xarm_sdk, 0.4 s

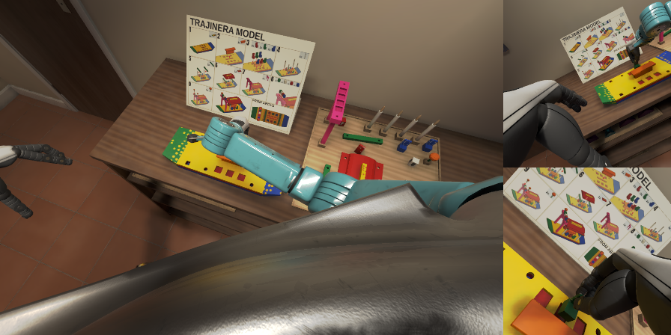R 478 -99 83, 3 -5 -100, 79 -61 5, 1, tips 15 38 124, 20 54 126, 4 55 125. L 375 326 263, -16 -25 -96, -84 54 0, 96, tips 15 12 123, 21 -106 124, 4 -106 125. Base. Head -17 63. Camera 87 -19 680, 43 -13 -89, -30 -96 0
right.set_servo_cartesian([478.2, -98.6, 82.6, 176.9, 1.0, 52.2])
right.set_gripper_position(11)
right.move_thumb(15.3, 38.5, 124.2)
right.move_index(20.4, 54.2, 125.5)
right.move_middle(4.2, 55.1, 125.1)
left.set_servo_cartesian([374.9, 326.3, 263.0, -179.8, -17.2, -122.9])
left.set_gripper_position(850)
left.move_thumb(15.2, 12.0, 123.1)
left.move_index(21.2, -105.7, 124.2)
left.move_middle(4.1, -106.2, 125.3)
base.move(0.0, 0.0, 0.0)
head.move(-17.2, 63.0)

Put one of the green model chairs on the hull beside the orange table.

right.set_servo_cartesian([478.3, -97.7, 77.9, 176.6, 2.5, 51.6])
right.set_gripper_position(0)
right.move_thumb(16.7, 51.6, 119.4)
right.move_index(20.2, 45.2, 122.3)
right.move_middle(4.3, 51.6, 123.8)
left.set_servo_cartesian([375.0, 326.5, 263.0, -179.7, -17.3, -122.8])
base.move(-0.2, -0.2, 0.0)
head.move(-17.1, 62.8)
